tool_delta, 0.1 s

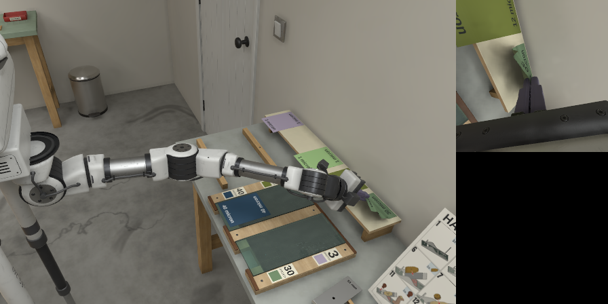R 399 765 772, 79 52 32, 49 -85 20, 0. Base. Camera 1732, 0 62 79, 100 -1 0

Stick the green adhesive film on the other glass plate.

R500524491500500500501
